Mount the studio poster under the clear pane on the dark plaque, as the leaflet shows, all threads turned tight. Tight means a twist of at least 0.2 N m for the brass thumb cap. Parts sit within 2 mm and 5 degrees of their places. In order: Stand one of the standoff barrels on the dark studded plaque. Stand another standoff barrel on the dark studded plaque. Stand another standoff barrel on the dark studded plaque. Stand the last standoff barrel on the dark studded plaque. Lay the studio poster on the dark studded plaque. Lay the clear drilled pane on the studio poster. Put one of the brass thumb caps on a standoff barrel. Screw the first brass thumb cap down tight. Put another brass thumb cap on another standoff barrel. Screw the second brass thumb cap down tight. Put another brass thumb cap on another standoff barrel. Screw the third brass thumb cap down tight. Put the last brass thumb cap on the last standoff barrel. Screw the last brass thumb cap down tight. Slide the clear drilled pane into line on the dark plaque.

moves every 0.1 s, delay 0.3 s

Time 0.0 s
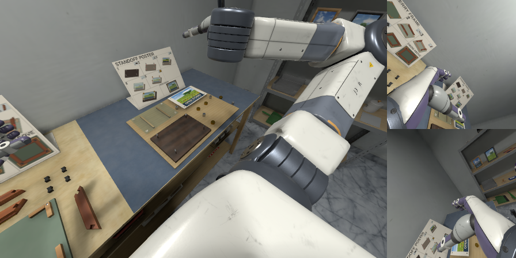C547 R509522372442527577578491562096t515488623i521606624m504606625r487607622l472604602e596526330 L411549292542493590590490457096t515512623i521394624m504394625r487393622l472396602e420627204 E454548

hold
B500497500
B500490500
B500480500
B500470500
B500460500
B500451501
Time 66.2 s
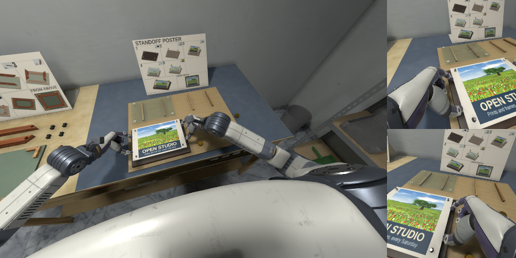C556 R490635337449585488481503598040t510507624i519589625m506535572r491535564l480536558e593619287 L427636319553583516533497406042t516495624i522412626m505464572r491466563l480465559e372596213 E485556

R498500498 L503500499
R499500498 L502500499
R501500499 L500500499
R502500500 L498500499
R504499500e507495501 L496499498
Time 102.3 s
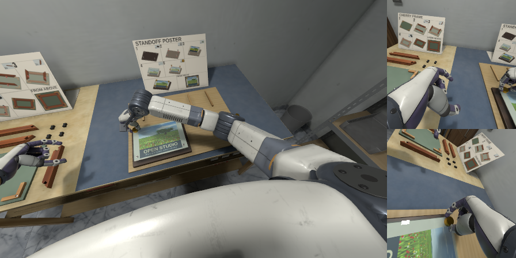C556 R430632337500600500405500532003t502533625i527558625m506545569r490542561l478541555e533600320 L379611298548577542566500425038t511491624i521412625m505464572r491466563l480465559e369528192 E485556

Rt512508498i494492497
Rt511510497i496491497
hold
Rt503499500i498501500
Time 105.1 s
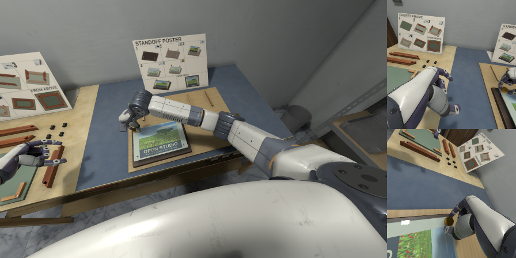C556 R430632337500600500405500532014t516526625i515565626m506545570r490542561l479541556e533600320 L379611298548577542566500425038t511491624i521412625m505464572r491466563l480465559e369528192 E485556

Rt485507500i515493500
Rt490509500i509492500
Rt499510500i501491499
Rt506511499i495490498
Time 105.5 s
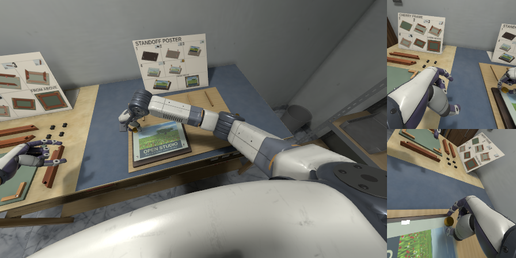C556 R430632337500600500405500532015t506525625i525566626m506545570r490542561l479541556e533600320 L379611298548577542566500425038t511491624i521412625m505464572r491466563l480465559e369528192 E485556

Rt509510499i494490497
Rt509506499i495493498
Ri495494498
Rt510505499i494494497
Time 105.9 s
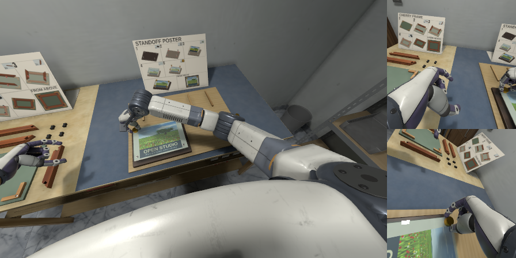C556 R430632337500600500405500532002t501534625i529557625m506545570r490542561l479541556e533600320 L379611298548577542566500425038t511491624i521412625m505464572r491466563l480465559e369528192 E485556

Rt510506499i493494497
Rt511507498i493494497
Rt511508498i493493497
Rt511509497i494492497
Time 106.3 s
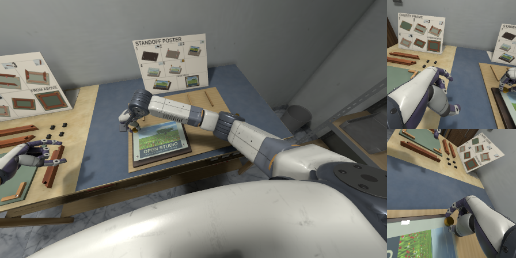C556 R430632337500600500405500532006t504531625i526559626m506545570r490542561l479541556e533600320 L379611298548577542566500425038t511491624i521412625m505464572r491466563l480465559e369528192 E485556

Rt510510497
hold
Rt503499500i499502500
Rt502496500i499505500
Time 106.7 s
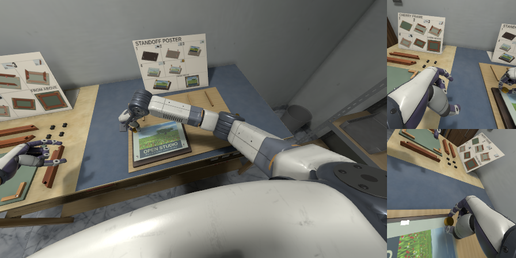C556 R430632337500600500405500532011t512528625i517563626m506545570r490542561l479541556e533600320 L379611298548577542566500425038t511491624i521412625m505464572r491466563l480465559e370528192 E485556

Rt500496500
Rt495497500i505502500
Rt487501500i511498500
Rt484506500i515494500
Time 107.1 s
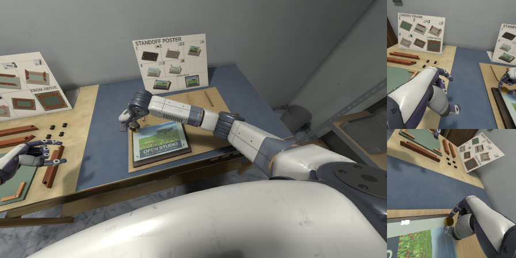C556 R430632337500600500405500532015t516526625i515566626m506545570r490542561l479541556e533600320 L379611298548577542566500425038t511491624i521412625m505464572r491466563l480465559e369528192 E485556

Rt487509499i511492499
Rt495509499i504492499
Rt504510499i497491498
Rt508510500i494490498
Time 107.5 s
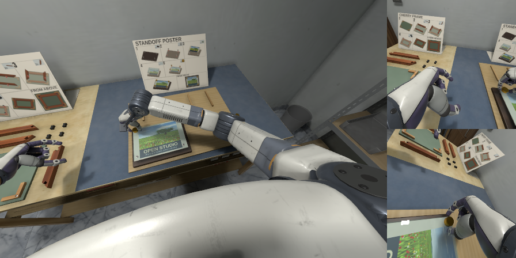C556 R430632337500600500405500532013t502527625i528564626m506545570r490542561l479541556e533600320 L379611298548577542566500425038t511491624i521412625m505464572r491466563l480465559e370528192 E485556

Rt509506500
Rt509506500i495494498
Rt510505499
Rt510506499i494494497
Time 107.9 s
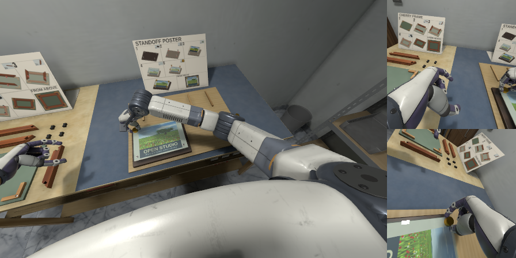C556 R430632337500600500405500532002t501534625i529557625m506545570r490542561l479541556e533600320 L379611298548577542566500425038t511491624i521412625m505464572r491466563l480465559e369528192 E485556

Rt511506498i494494497
Rt511507498i493494497
Rt512508497i494493497
Ri494491497
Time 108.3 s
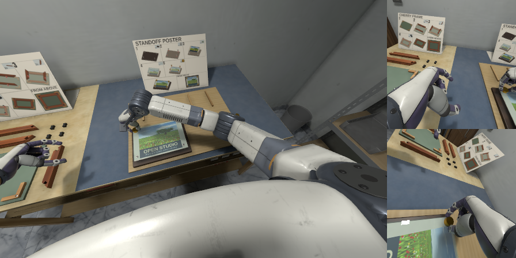C556 R430632337500600500405500532006t505531625i525560626m506545570r490542561l479541556e533600320 L379611298548577542566500425038t511491624i521412625m505464572r491466563l480465559e369528192 E485556

Rt509510497i497491497
Rt504500500i498501500
Rt502497500i499504500
Rt501496500i499505500
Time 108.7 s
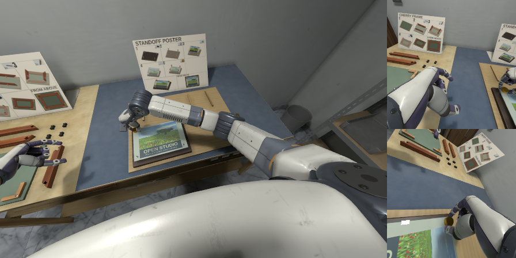C556 R430632337500600500405500532011t514528625i516563626m506545570r490542561l479541556e533600320 L379611298548577542566500425038t511491624i521412625m505464572r491466563l480465559e370528192 E485556

Rt497497500i502503500
Rt490499500i509500500
Rt485504500i514495500
Rt485508500i514493500
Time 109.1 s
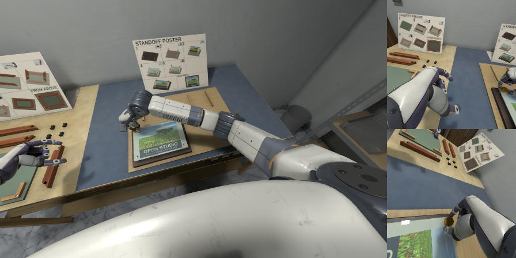C556 R430632337500600500405500532016t516525625i515567626m506545570r490542561l479541556e533600320 L379611298548577542566500425038t511491624i521412625m505464572r491466563l480465559e369528192 E485556

Rt492509499i508492499
Rt501510499i500491498
Rt507511499i494489498
Rt508509499i493490497
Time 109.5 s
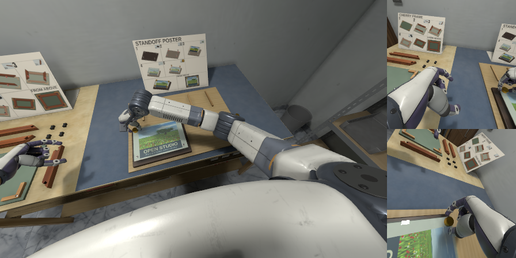C556 R430632337500600500405500532010t500528625i530562626m506545570r490542561l479541556e533600320 L379611298548577542566500425038t511491624i521412625m505464572r491466563l480465559e369528192 E485556

Rt509505500i495494498
Rt510505500
Rt510505499i495495497
Rt511506498i494494497
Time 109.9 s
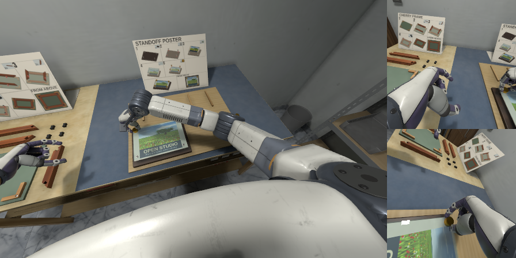C556 R430632337500600500405500532001t501535624i528557625m506545570r490542561l479541556e533600320 L379611298548577542566500425038t511491624i521412625m505464572r491466563l480465559e369528192 E485556

Rt511506498i493494497
Rt511507498i493493497
Rt511509497i494492497
Rt510510497
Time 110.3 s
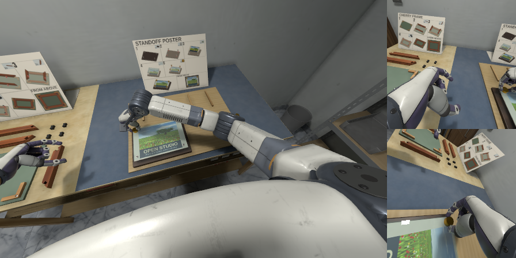C556 R430632337500600500405500532007t506531625i524561625m506545570r490542561l479541556e533600320 L379611298548577542566500425038t511491624i521412625m505464572r491466563l480465559e369528192 E485556

hold
Rt503498500i498502500
Rt502495500i499505500
Rt500496500
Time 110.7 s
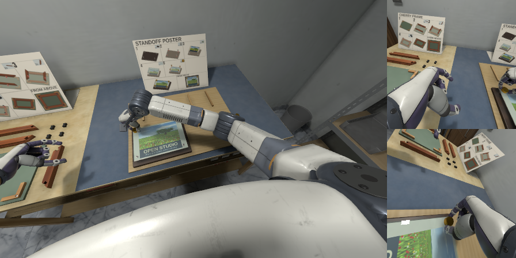C556 R430632337500600500405500532011t514528625i516563625m506545570r490542561l479541556e533600319 L379611298548577542566500425038t511491624i521412625m505464572r491466563l480465559e370528192 E485556

Rt493498500i506502500
Rt486503500i512498500
Rt484507500i515493500
Rt489508500i511492500
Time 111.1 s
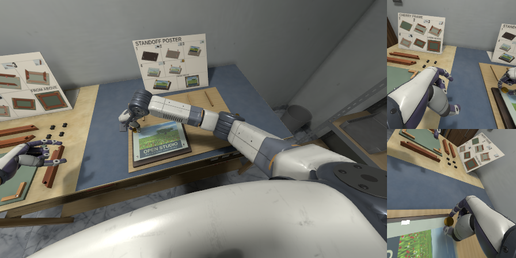C556 R430632337500600500405500532017t516524625i515567625m506545570r490542561l479541556e533600320 L379611298548577542566500425038t511491624i521412625m505464572r491466563l480465559e369528192 E485556

Rt497509500i503491499
Rt505510499i496490498
Rt509511499i494490497
Rt509506499i495493498
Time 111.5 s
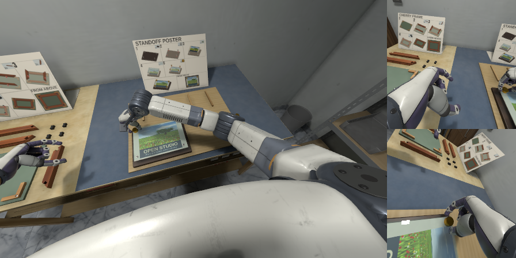C556 R430632337500600500405500532008t499530625i531561626m506545570r490542561l479541556e533600320 L379611298548577542566500425038t511491624i521412625m505464572r491466563l480465559e369528192 E485556

Rt509505500i495494498
Rt510505499
Rt510505499i494494497
Rt511506498i493494497
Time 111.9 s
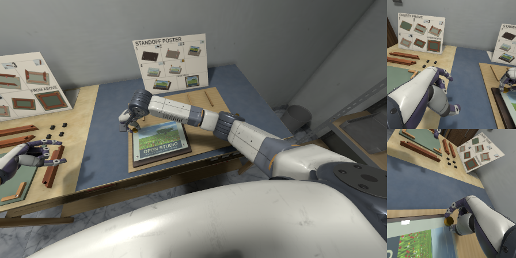C556 R430632337500600500405500532002t502534625i528557625m506545570r490542561l479541556e533600320 L379611298548577542566500425038t511491624i521412625m505464572r491466563l480465559e369528192 E485556

Rt512507498i493494497
Rt511508497i493493497
Rt510510497
hold
